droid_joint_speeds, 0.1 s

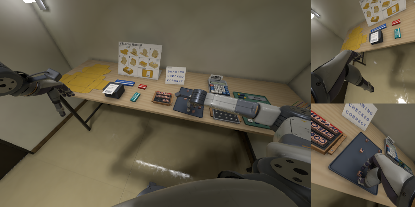R joints 51 67 -68 113 -147 78 -94, 523 -367 29, 0 0 -100, 82 -58 0, 15, tips 15 26 124, 15 69 125, 6 44 74, -10 40 66, -21 39 60. L joints 65 57 -42 121 61 -97 49, 518 260 257, 0 0 -100, -100 0 0, 96, tips 15 12 123, 21 -106 124, 4 -106 125, -13 -107 122, -28 -104 102. Torso joints 641. Base. Camera 127 -21 573, 66 -18 -73, -26 -96 0

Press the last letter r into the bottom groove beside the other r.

[-0.03, -0.05, -0.01, -0.04, -0.05, 0.05, 0.10, 0.89, 0.001, 0.023, 0.000, 0.001, -0.032, 0.001, 0.000, 0.000, 0.000, 0.000, 0.000, 0.000, 0.000, 0.000, 0.000, 0.00, 0.00, 0.00, 0.00, 0.00, 0.00, 0.00, 0.00, 0.000, 0.000, 0.000, 0.000, 0.000, 0.000, 0.000, 0.000, 0.000, 0.000, 0.000, 0.000, 0.000, 0.000, 0.000, 0.000, 0.000, 0.000, 0.00]
